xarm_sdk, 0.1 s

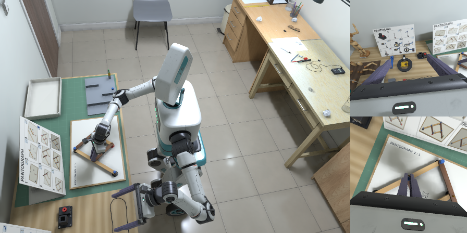R 530 56 72, 33 9 -94, 29 -96 1, 8. L 381 503 377, 83 0 -56, 3 -100 4, 128. Base. Camera 299 891 1510, -17 -60 -78, -98 17 8
right.set_servo_cartesian([529.8, 56.3, 72.1, 179.6, -20.1, 16.8])
right.set_gripper_position(52)
left.set_servo_cartesian([381.2, 503.0, 377.3, 175.8, -55.7, 5.4])
left.set_gripper_position(850)
base.move(0.0, 0.0, 0.0)

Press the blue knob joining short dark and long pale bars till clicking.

right.set_servo_cartesian([529.5, 56.4, 72.2, 179.6, -20.1, 16.8])
right.set_gripper_position(0)
